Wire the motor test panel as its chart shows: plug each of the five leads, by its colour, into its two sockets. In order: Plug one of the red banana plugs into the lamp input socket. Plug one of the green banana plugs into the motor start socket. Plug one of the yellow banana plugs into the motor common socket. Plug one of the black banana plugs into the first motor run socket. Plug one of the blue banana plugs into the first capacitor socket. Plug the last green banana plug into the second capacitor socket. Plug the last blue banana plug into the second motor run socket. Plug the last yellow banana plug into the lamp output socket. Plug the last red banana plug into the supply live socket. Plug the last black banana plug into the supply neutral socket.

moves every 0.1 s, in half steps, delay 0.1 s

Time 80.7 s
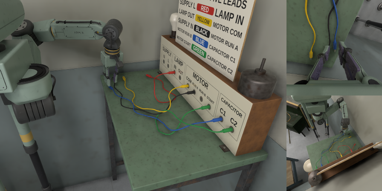C531 R463615473489598518415500447027e380563469

hold
R498514499
R496528499500498500500
R496532499
R499524497
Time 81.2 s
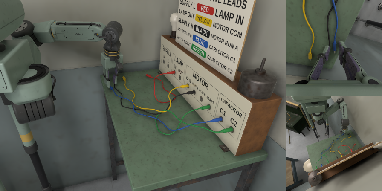C531 R462618473489598518415500447027e379564470

R501520498
R500518500
hold
R500504500
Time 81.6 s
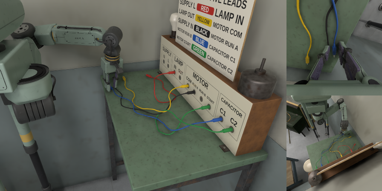C531 R462622473489598518415500447027e379566470

hold
hold
hold
R500504500500500500473
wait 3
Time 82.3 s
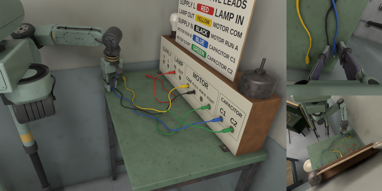C531 R462622473489598518415500447023e379566470

hold
hold
hold
hold
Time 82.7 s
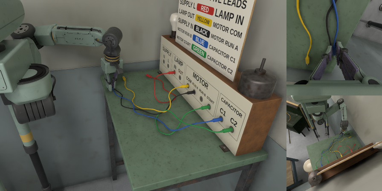C531 R462623473489598518415501447011e379566470

R500492500
R503472497499502502500
R514448490500514500500
R529430478500532500500e524472498
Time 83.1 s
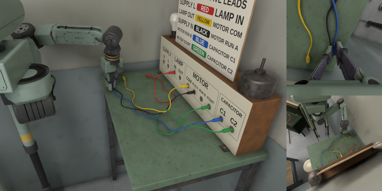C531 R463619472489598518415500448011e380564470

R544428465500546500500e538470501
R556434456500552500500
R564448451500554500500
R569464448500554500500
